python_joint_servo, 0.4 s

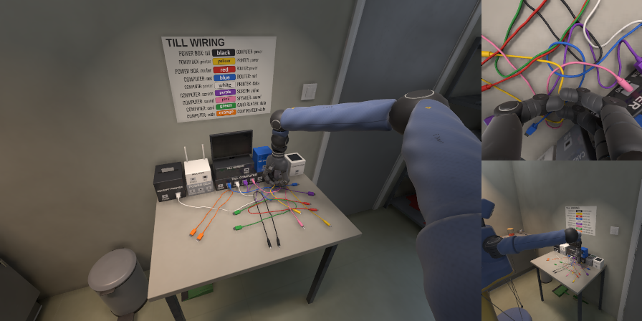R joints 101 47 -117 85 -72 8 91, 848 -434 851, 1 -1 -100, 80 60 0, 0, tips 0 -8 158, 15 5 161, -15 1 158. Torso joints 664. Base. Head -17 32. Camera 143 -33 1501, 81 -24 -54, -29 -96 0
arm.servo_j([1.770, 0.813, -2.035, 1.486, -1.262, 0.138, 1.596])
arm.gripper.move(0.000)
arm.move_thumb(0.000, -0.008, 0.158)
arm.move_index(0.015, 0.005, 0.161)
arm.move_middle(-0.015, 0.001, 0.158)
torso.move(0.664)
base.move(0.000, 0.000, 0.000)
head.move(-0.296, 0.561)

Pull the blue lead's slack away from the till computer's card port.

arm.servo_j([1.833, 0.836, -2.056, 1.519, -1.292, 0.133, 1.545])
arm.move_thumb(0.000, 0.000, 0.153)
arm.move_index(0.015, -0.004, 0.155)
arm.move_middle(-0.015, -0.003, 0.156)
